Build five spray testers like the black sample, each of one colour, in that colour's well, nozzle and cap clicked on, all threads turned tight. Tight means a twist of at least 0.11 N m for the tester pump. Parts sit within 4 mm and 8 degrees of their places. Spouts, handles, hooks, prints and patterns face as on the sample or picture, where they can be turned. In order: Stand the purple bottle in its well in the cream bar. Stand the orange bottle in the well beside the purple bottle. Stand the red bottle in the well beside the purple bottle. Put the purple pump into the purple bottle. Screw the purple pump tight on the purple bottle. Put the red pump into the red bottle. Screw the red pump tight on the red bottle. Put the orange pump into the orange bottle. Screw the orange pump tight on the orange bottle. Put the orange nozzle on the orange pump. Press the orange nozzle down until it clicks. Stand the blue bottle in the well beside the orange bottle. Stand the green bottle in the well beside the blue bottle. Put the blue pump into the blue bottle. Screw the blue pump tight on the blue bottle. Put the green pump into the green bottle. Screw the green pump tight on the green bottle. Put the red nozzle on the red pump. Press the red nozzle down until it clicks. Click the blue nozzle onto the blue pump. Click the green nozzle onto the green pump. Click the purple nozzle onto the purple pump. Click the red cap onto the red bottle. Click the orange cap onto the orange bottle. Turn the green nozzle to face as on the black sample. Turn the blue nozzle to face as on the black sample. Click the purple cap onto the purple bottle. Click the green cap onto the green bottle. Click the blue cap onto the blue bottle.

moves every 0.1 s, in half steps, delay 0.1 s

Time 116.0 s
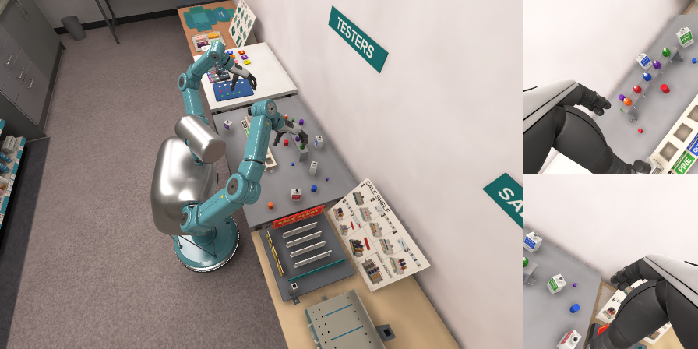C556 R527689419500600500600500509096t515488623i521606624m504606625e483673354 L474698523500600500400500491096t515512623i521394624m504394625e400699537

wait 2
R500502500 L500502500
Re500496496 Le500498504
Re500490496 Le499496506
R500500500e499488494 L500500500e499496506
Re500488493 Le500496507
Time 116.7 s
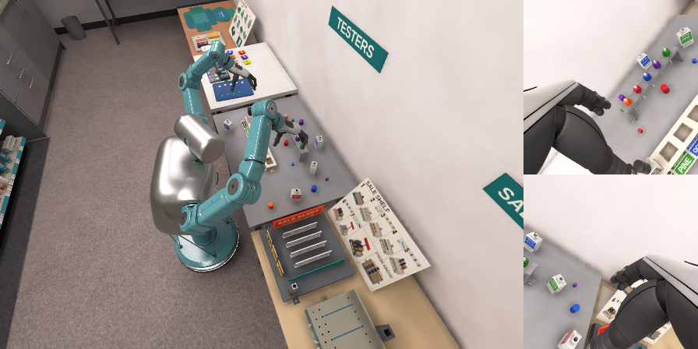C556 R527689419500600500600500509096t515488623i521606624m504606625e483672353 L474698523500600500400500491096t515512623i521394624m504394625e400699537

Re500486493 Le499496509
Re501482491 Le500496512
R500502500e499480490 L500502500e500498512
Re498478492 Le503498511
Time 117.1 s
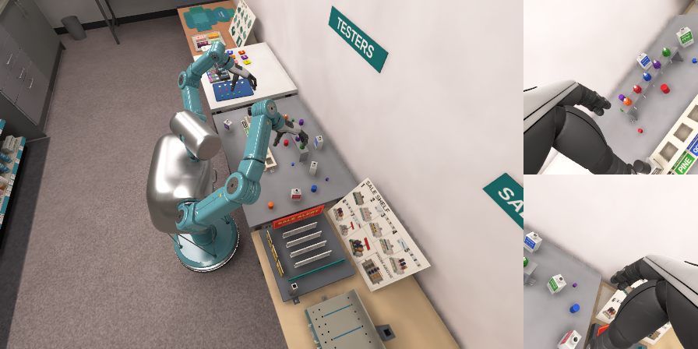C556 R527689419500600500600500509096t515488623i521606624m504606625e483669352 L474699523500600500400500491096t515512623i521394624m504394625e400698539

Re498478492 Le503500511
Re498476492 Le501496510
Re498474492 Le490486505
Re498474492 Le474472500
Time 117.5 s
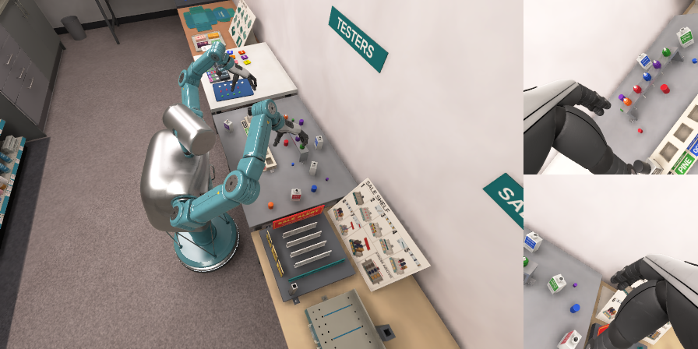C556 R527690419500600500600500509096t515488623i521606624m504606625e483664350 L474699523500600500400500491096t515512623i521394624m504394625e400698541

Re498474492 Le463460495
Re497474493 Le461454494
Re497474493 Le464452494
Re496472495 Le467452493
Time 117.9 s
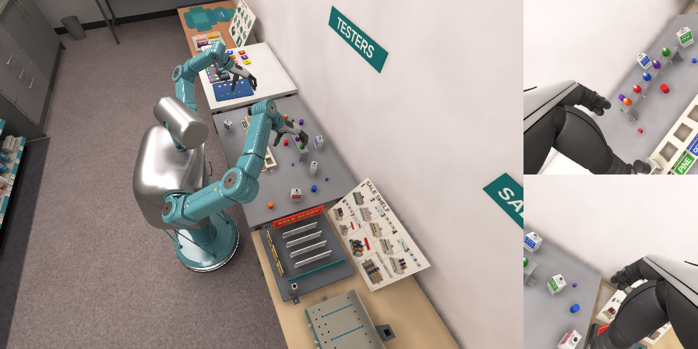C556 R527690419500600500600500508096t515488623i521606624m504606625e482658348 L474699523500600500400500491096t515512623i521394624m504394625e393690541

Re496474495 Le471456494
Re498478496 Le476460497
R500500500e498476496 Le479460496
Re498474496 Le481460497
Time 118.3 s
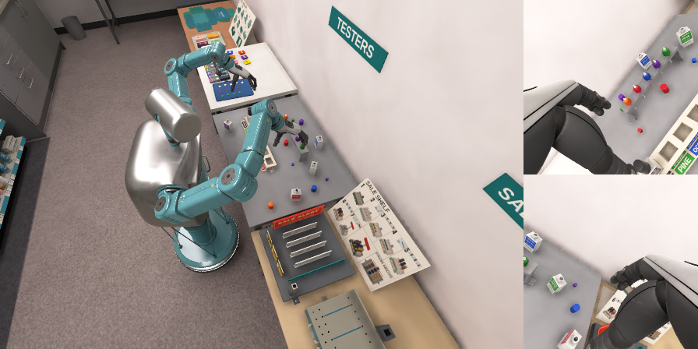C556 R527690419500600500600500509096t515488623i521606624m504606625e481652347 L474699523500600500400500491096t515512623i521394624m504394625e387681540

Re498474496 Le481458497
R500500500e497474498 L500498500e482456498
Re497474498 Le485458498
Re498476499 Le487460499
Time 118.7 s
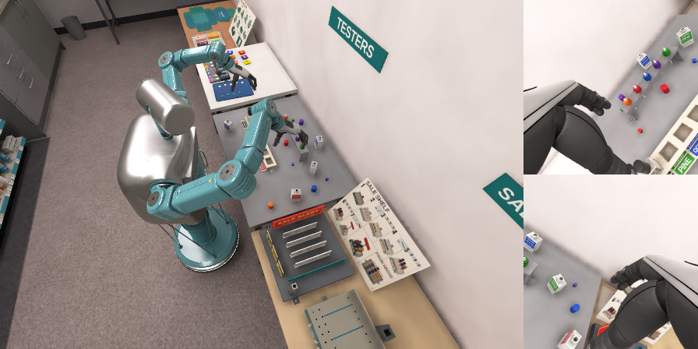C556 R527690419500600500600500509096t515488623i521606624m504606625e481647347 L474699523500600500400500491096t515512623i521394624m504394625e383672539

R500500500e498478499 Le488464500
R500498500e498482499 L498498499e491470499
Re498486499 Le494478499
Re498488499 Le496482500
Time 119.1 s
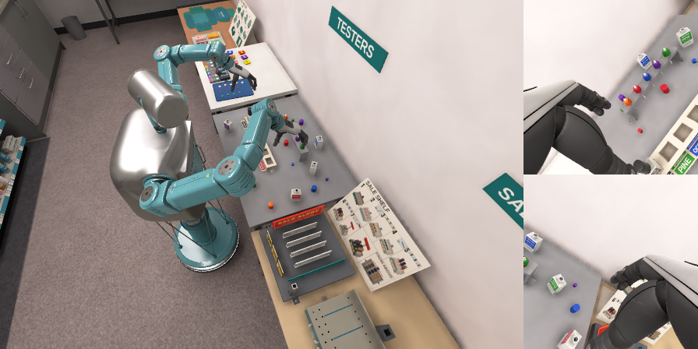C556 R527689419500600500600500509096t515488623i521606624m504606625e480642347 L474699523500600500400500491096t515512623i521394624m504394625e381664539

Re500490500 Le497486501
R497496501
hold
hold
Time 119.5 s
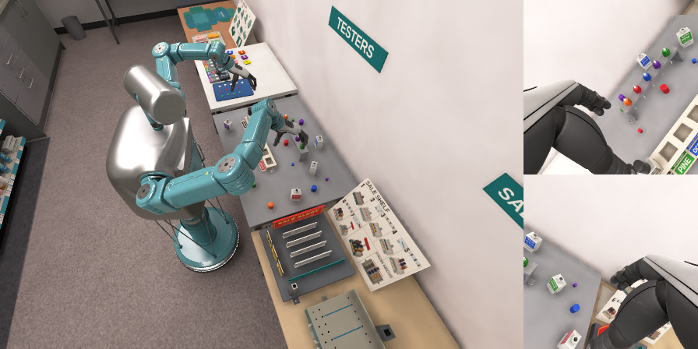C556 R527689419500600500600500509096t515488623i521606624m504606625e480640347 L474698523500600500400500491096t515512623i521394624m504394625e381661539

hold
R500498500
L499498502
hold
hold
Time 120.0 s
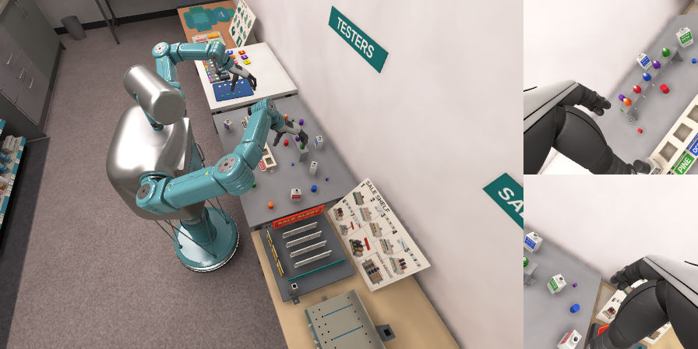C556 R527689419500600500600500509096t515488623i521606624m504606625e480640347 L474698523500600500400500491096t515512623i521394624m504394625e380662539

hold
Li501500500m501500500
Li502500500
Lm502500500
Li502500500
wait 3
L498494518500502500500t500498501i500506501m500503500
L496488540500504500500t500492501i500511501m500508500
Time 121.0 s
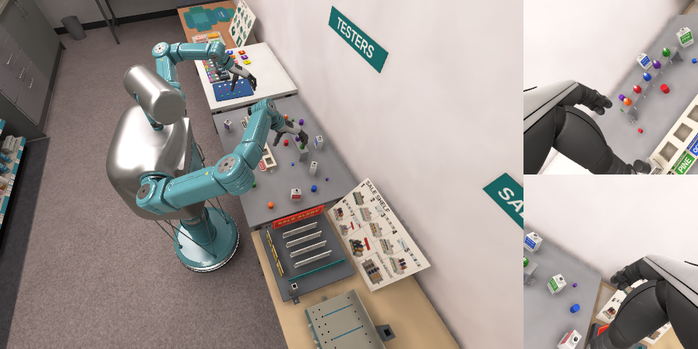C556 R527689419500600500600500509096t515488623i521606624m504606625e480640347 L474698523500600500400500491096t515512623i524395624m506394625e380662539

L490488565500506500500t500488501i500514501m500512500
L485494580500508500500t500487501i500512500m500512500
L468506584500510500500i500511500m500512500
L450518572500510500500t500495499i500511500m500512500
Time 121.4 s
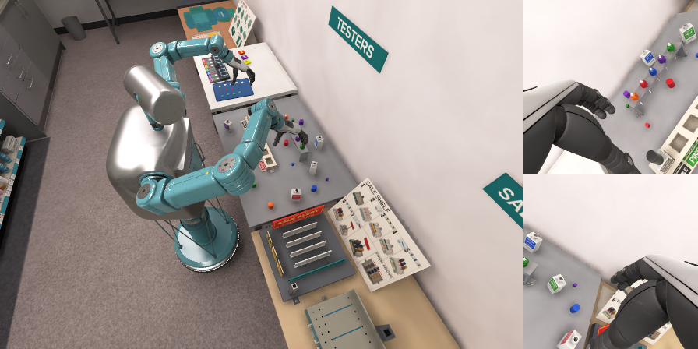C556 R527689419500600500600500509096t515488623i521606624m504606625e480640347 L472696535500600500400500496080t515502625i524409626m506405625e377661538

L435534525500510500500t500497498i500511500m500512500
L429550477501510498500t500493499i500504500m500511500
L435564450502510501500t500490500i500504500m500505500
L443570443502510501500t500494500i500501500m500501500
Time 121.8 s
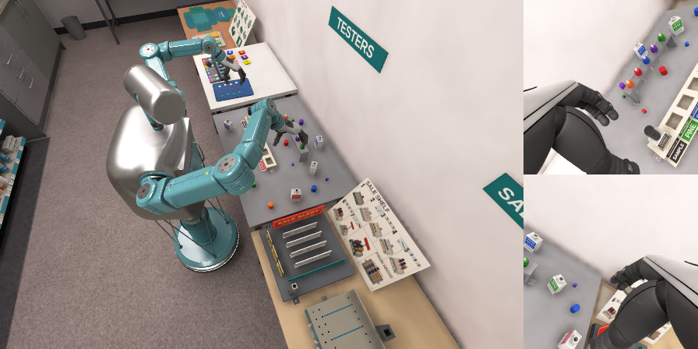C556 R527689419500600500600500509096t515488623i521606624m504606625e480640347 L462702543500600499400500502061t515495625i524421626m506418625e365659532

L453580447500512500500t500492500i500507499m500505499
L460586451499510502500t500499500i500501500m500502500
L469594459499510502500t500499500m500501500
L477598469500510500500t501485498i499505499m500506499
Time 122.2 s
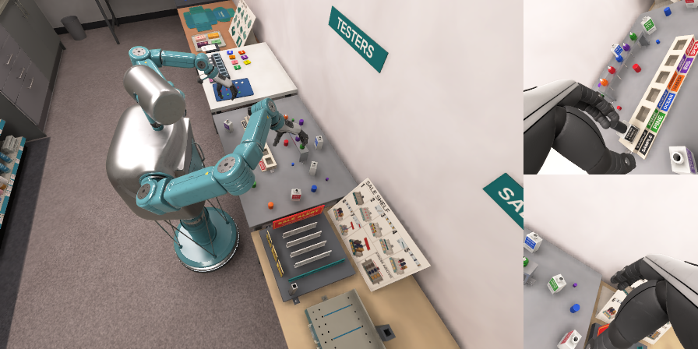C556 R527689419500600500600500509096t515488623i521606624m504606625e480640347 L449720530500600500401500511046t515485624i524426625m506424625e356659526

L486592482500510500500t500497500i500499500m500499500e512516515
L492582490500508500500e519520519
L496562495500506500500
L497544498499504502500
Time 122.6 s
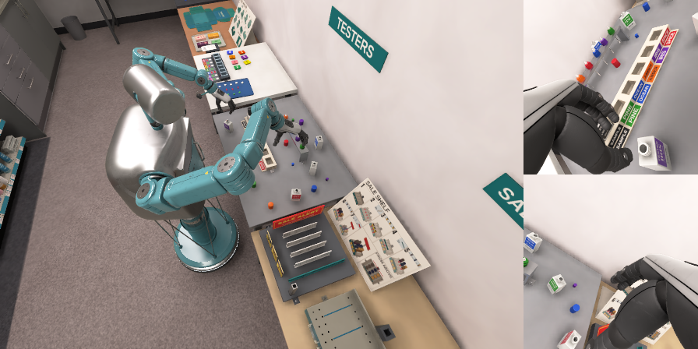C556 R527689419500600500600500509096t515488623i521606624m504606625e480640347 L446740526500600500402500518041t515480624i524425625m506425625e358661528

L500522500
L500508500500502500500
L500500500
hold
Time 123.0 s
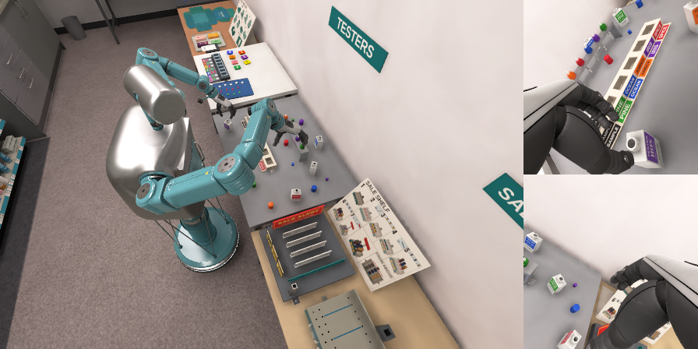C556 R527689419500600500600500509096t515488623i521606624m504606625e480640347 L445746525500600500402500520045t515483624i524424625m506423625e360662530

hold
L500512500500498500500t500497500i500503500m500502500
L499524502t500495500i500505500m500505500
L499532502i500505500
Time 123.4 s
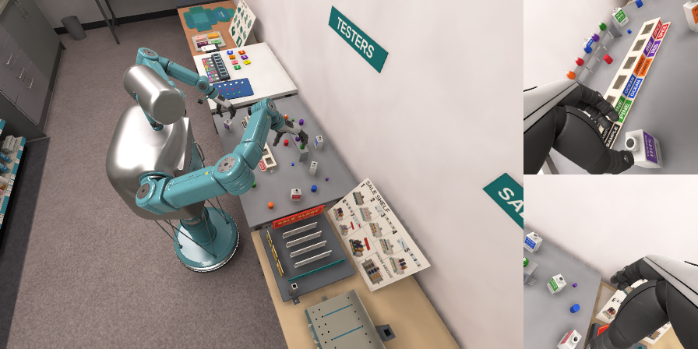C556 R527689419500600500600500509096t515488623i521606624m504606625e480640347 L445748525500600500402500519042t515482624i524425625m506424625e360662530

L500534500t500496500i500505500m500505500
L500532500t500496500i500505500m500505500
L500524500t500496500i500505500m500505500
L500516500t500496500i500505500m500505500
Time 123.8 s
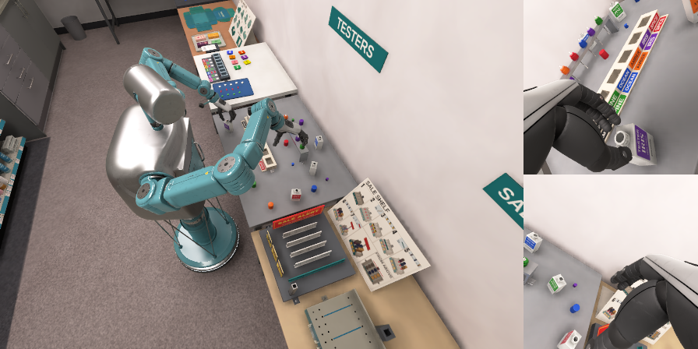C556 R527689419500600500600500509096t515488623i521606624m504606625e480640347 L445754525500600500402500519031t515476625i524431625m506430625e364664532

L500510500t500495500i500505500m500505500
Lt500495500i500505500m500505500
Lt500495500i500506500m500505500
Lt500495500i500506500m500505500
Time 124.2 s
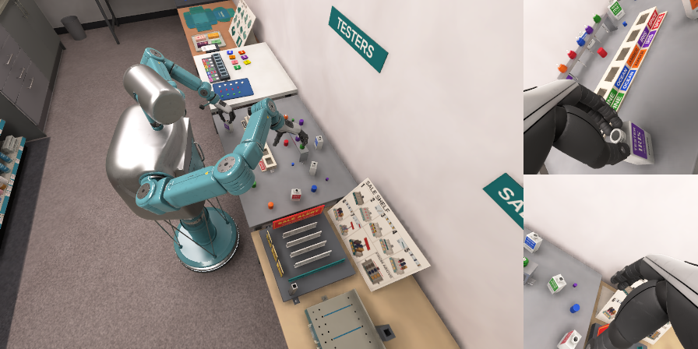C556 R527689419500600500600500509096t515488623i521606624m504606625e480640347 L445756525500600500402500519019t516471625i524437626m506436625e365664533

L500500500t500495500i500506500m500505500
Lt500495500i500506500m500505500
Lt500496499i500502499m500501499
Lt500490497i499504498m500503498
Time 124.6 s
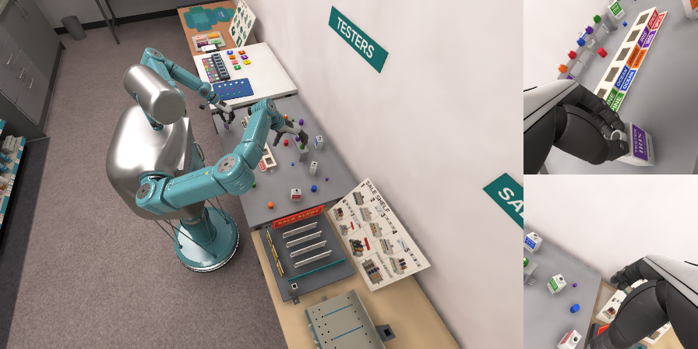C556 R527689419500600500600500509096t515488623i521606624m504606625e480640347 L445756525500600500402500519012t516469625i524443626m506441626e365664533

Lt501483494i498506497m500506497
L500496500t502483494i498508497m500508497
L502478501500504500500t502483494i498509497m500509496
L507458497500508500500e485492490
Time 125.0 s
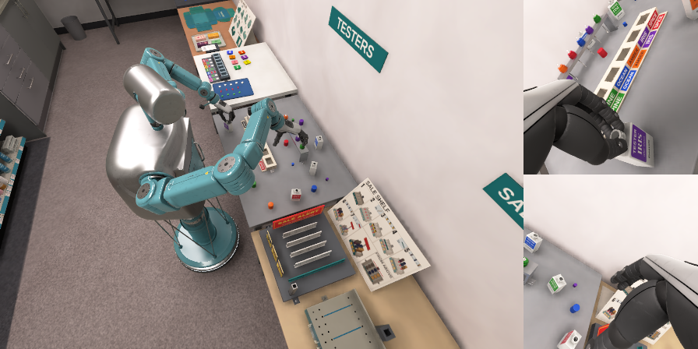C556 R527689419500600500600500509096t515488623i521606624m504606625e480640347 L445755525500600500402500520010t515466624i524443625m506440625e365664533

L522442483500512500500e492496495
L545436467500516500500e510502506
L567446453500518500500e542510524
L582462441500518500500e568520535
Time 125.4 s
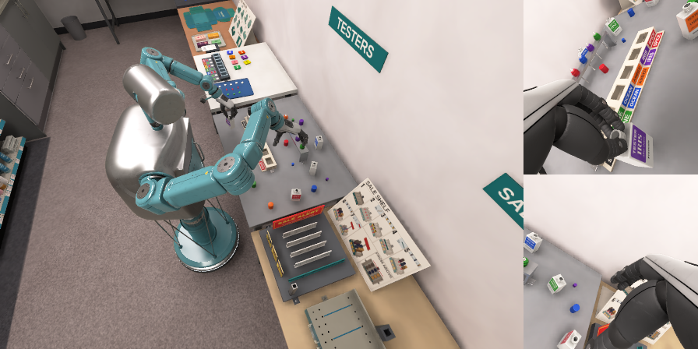C556 R527689419500600500600500509096t515488623i521606624m504606625e480640347 L452743521500600500404500529009t515466624i524443625m507440625e364663533

L589474433500518500500e584528539
L590482429498520499500
L587488425498520499500
L586492424500518500500
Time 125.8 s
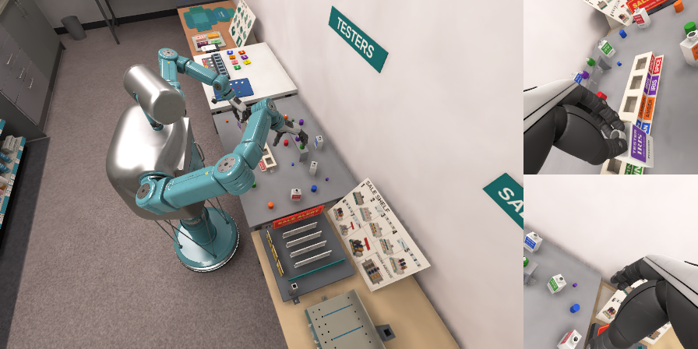C556 R527689419500600500600500509096t515488623i521606624m504606625e480640347 L471738506500600500409500543009t515466624i524443625m507440625e382669540

L582494422501518498500
L582498419499520497500
L578502417498520499500
L575508417500518500500
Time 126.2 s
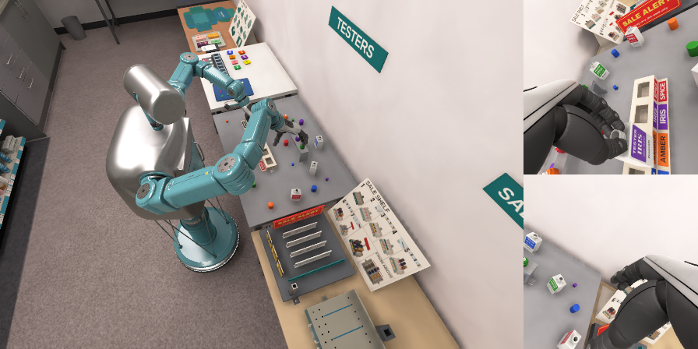C556 R527689419500600500600500509096t515488623i521606624m504606625e480640347 L488738489500600500416500555009t515466624i524443625m507440625e406676543

L565518427500516500500e599520475
L552528440498516499500
L531534463499512497500
L512536484500508500500
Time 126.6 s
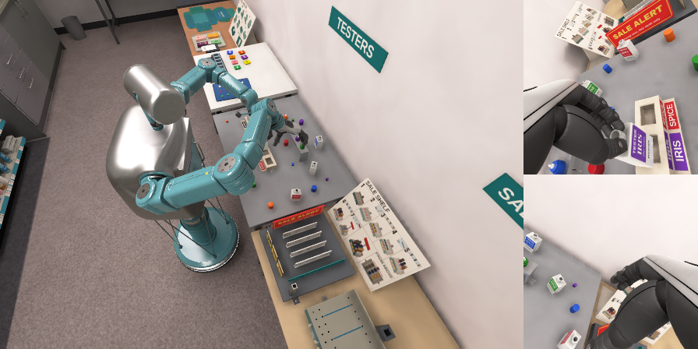C556 R527689419500600500600500509096t515488623i521606624m504606625e480640347 L501742475499600499424500565009t515466624i524443625m507440625e428681538

L502522497
R500500500
L500500500499500497500
Lt503484495m499510496
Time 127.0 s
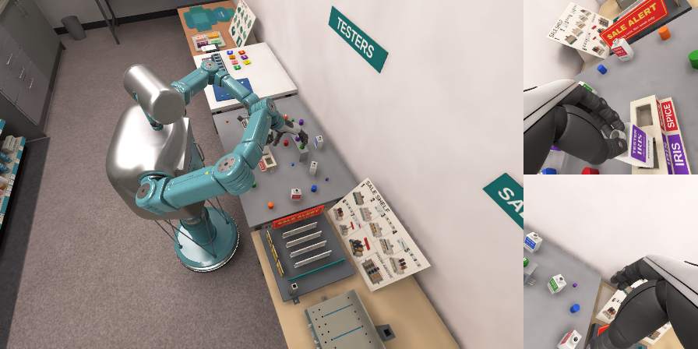C556 R527689419500600500600500509096t515488623i521606624m504606625e480640347 L502746474499600499425500566009t515466624i524443625m507440625e431683536

hold
L499500502500498500500
L499500502497490498500
L496500502495482497500
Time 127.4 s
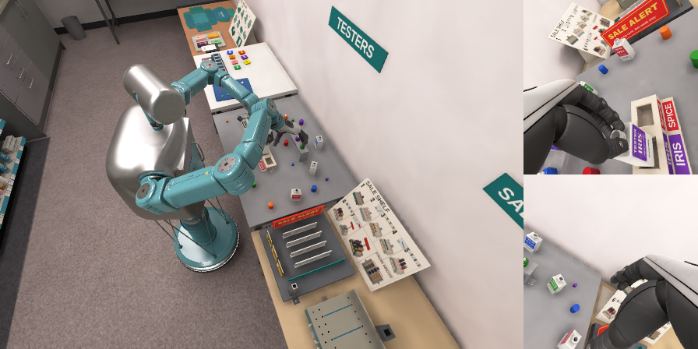C556 R527689419500600500600500509096t515488623i521606624m504606625e480640347 L502746474500600499424501565009t516466624i524443625m506441625e430683536

L496498502495486497500
L499500502498494499500
L500500500
hold
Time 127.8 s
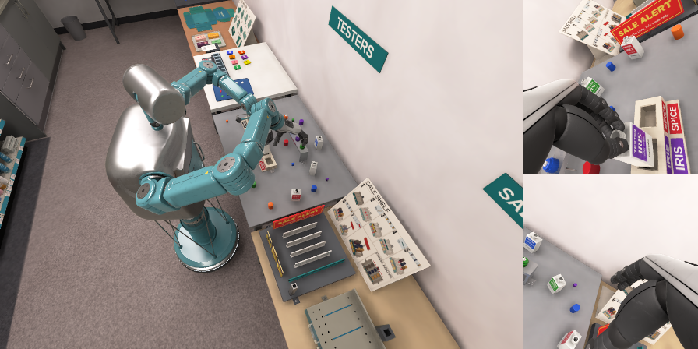C556 R527689419500600500600500509096t515488623i521606624m504606625e480640347 L502746474502600497419504559009t517466624i524443625m506441625e428684537

hold
hold
L502500501501508503500
L503500499501514503500
L503500499502512501500
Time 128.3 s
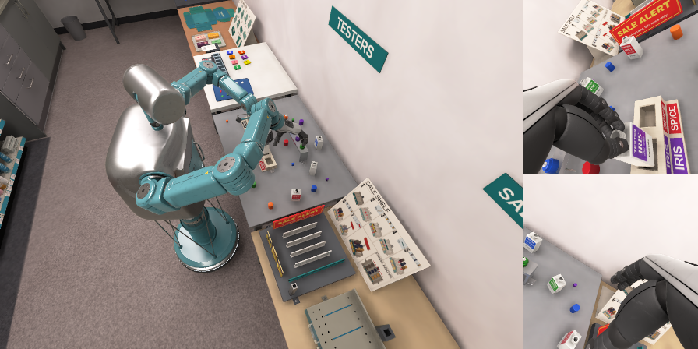C556 R527689419500600500600500509096t515488623i521606624m504606625e480640347 L502746474501600497421503561009t517466624i524443625m506441625e429683537

L500500500
hold
Lt500484494m500508496
hold
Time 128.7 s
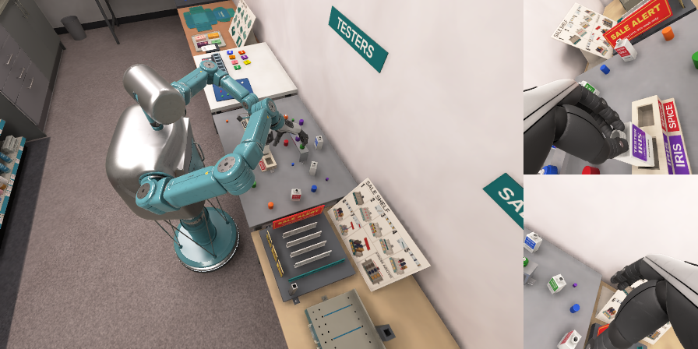C556 R527689419500600500600500509096t515488623i521606624m504606625e480640347 L502746474501600498424502565009t517466624i524443625m506441625e430683537

hold
L500502500499500502500
L500506500497500501500
L500514500
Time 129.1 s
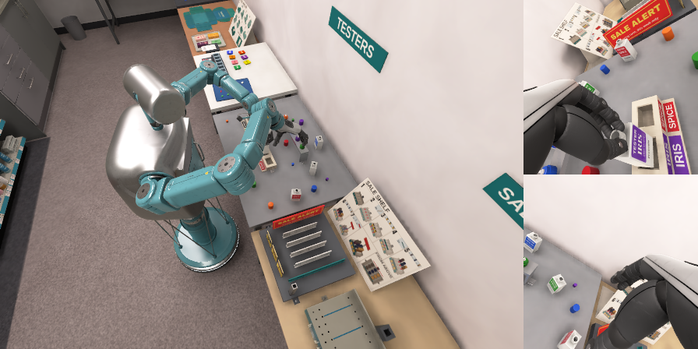C556 R527689419500600500600500509096t515488623i521606624m504606625e480640347 L502746474500600497424502565009t515466624i524443625m506441625e430683537

L500520500
L500524500
L500524500
L500522500
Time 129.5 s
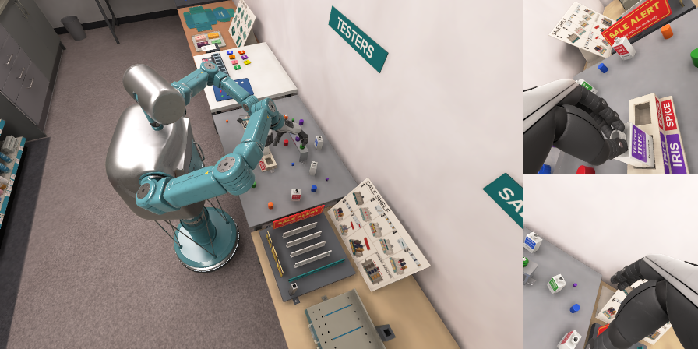C556 R527689419500600500600500509096t515488623i521606624m504606625e480640347 L502750474500600496424503565009t515466624i524443625m506441625e430685536

L500516500
L500512500
L500510500
hold
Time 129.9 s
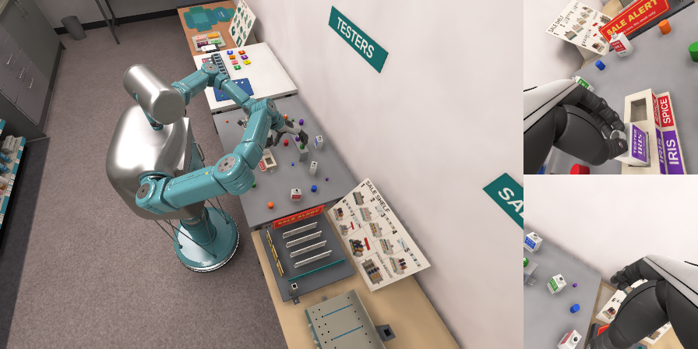C556 R527689419500600500600500509096t515488623i521606624m504606625e480640347 L502754474501600496424503565009t516466624i524443625m506441625e430686536

L500502500
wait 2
Lt501492498i499504499m500504499
L500500500t501500500i500501500m500501500
L500498500t500501500i500499500m500499500
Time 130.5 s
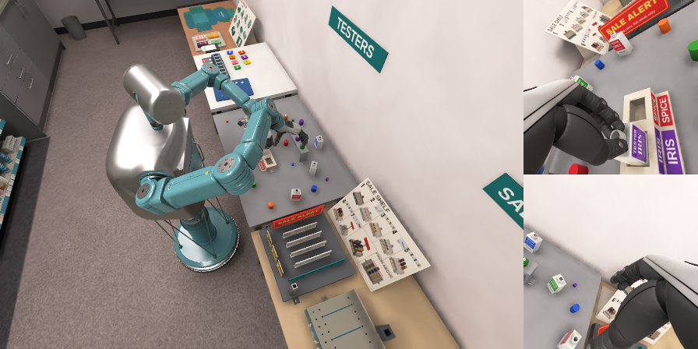C556 R527689419500600500600500509096t515488623i521606624m504606625e480640347 L502754474500600496424503565010t516466624i524443626m506441625e430687536

L500494500500502500500t500501500i500498500m500498500
L500482500500508500500t500501500i500498500m500498500
L496470495500516500500t500502500i500497500m500497500
L478462479502526501500t499508499i500489499m500491499
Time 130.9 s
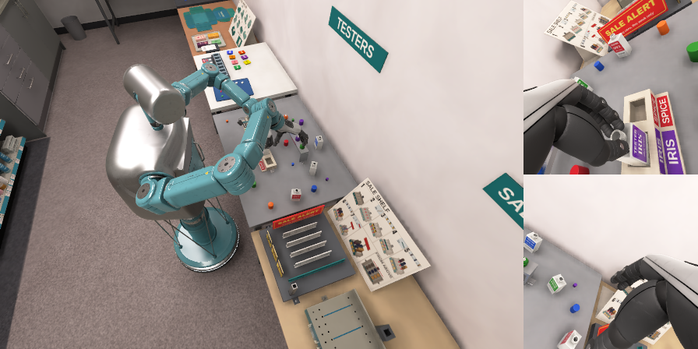C556 R527689419500600500600500509096t515488623i521606624m504606625e480640347 L502753474500600496426503567014t516469625i524441626m506439625e430686536

L458462457502534501500t499513499i499484499m500486499
L442472442503540499500t500512500i499485500m500487500
L433484434501542498500e509492496
L428492431500544500500i500497500
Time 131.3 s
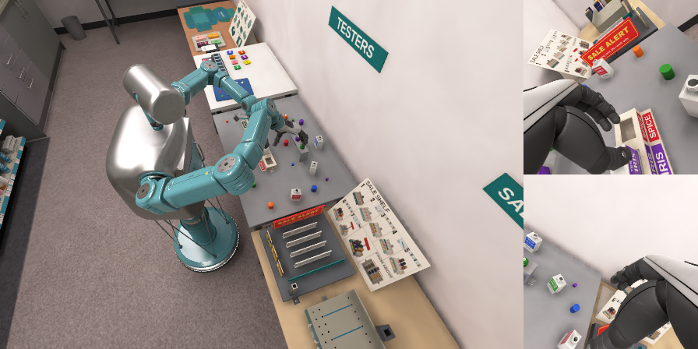C556 R527689419500600500600500509096t515488623i521606624m504606625e480640347 L494745466500600498443501582038t515479624i524426625m506426625e430684536

L429496432502544501500
L435500438502538501500t500501500
L446504447500534500500
L461508461500526500500
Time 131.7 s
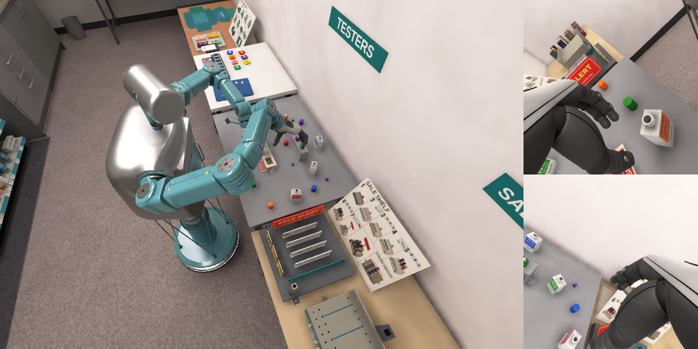C556 R527689419500600500600500509096t515488623i521606624m504606625e480640347 L479744452500600499471501596045t515483624i524423625m506423625e434684534

L474512474500518500500
L487508487
hold
hold
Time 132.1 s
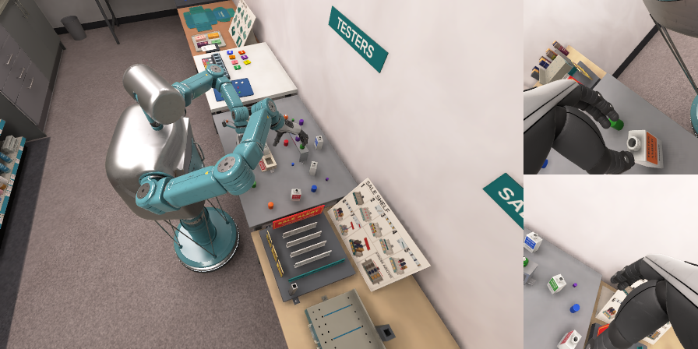C556 R527689419500600500600500509096t515488623i521606624m504606625e480640347 L473746446500600500485500599045t515483624i524423625m506423625e437686532

L500512500t500497500i500502500m500503500
L500524500502500501500t500495500i500504500m500505500
L500532500i500505500
L500532500t500496500i500504500m500505500
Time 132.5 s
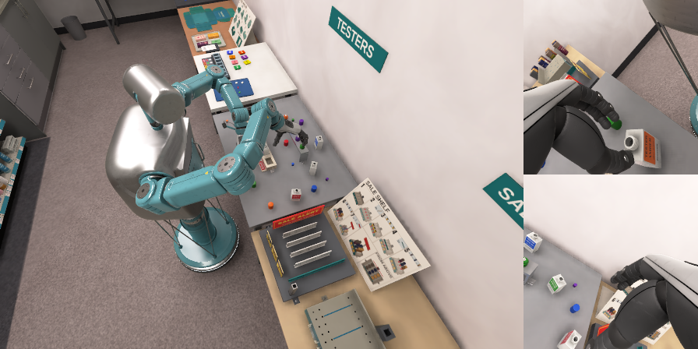C556 R527689419500600500600500509096t515488623i521606624m504606625e480640347 L473748446500600500484500599043t515482624i524424625m506425625e438687532

L500530500t500496500i500504500m500505500
L500524500t500496500i500504500m500505500
L500518500t499496500i500504500m500505500
L500510500t499496500i500504500m500505500
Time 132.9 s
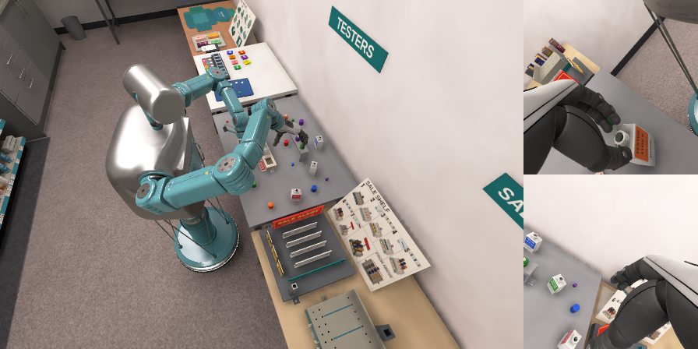C556 R527689419500600500600500509096t515488623i521606624m504606625e480640347 L473754446499600500485500599032t516477624i524430625m506431625e438690531

L500504500t500496500i500504500m500505500
Lt500496500i500504500m500505500
Lt500495500i500504500m500505500
Lt500495500i500504500m500505500
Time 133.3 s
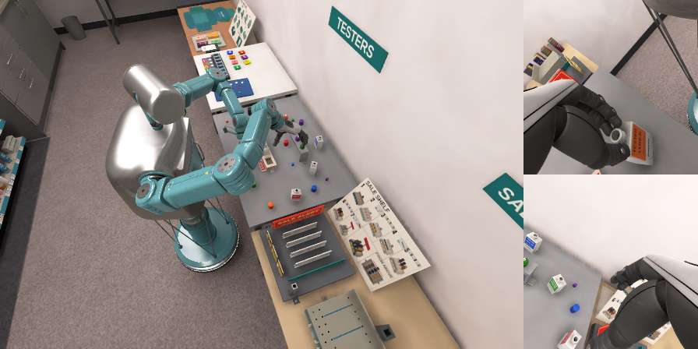C556 R527689419500600500600500509096t515488623i521606624m504606625e480640347 L473756446500600500485500599021t515472624i524435625m506438625e438691531

Lt500495500i500504500m500505500
Lt500498500i500504500m500501500
Lt500500499i500505500
Li500505500
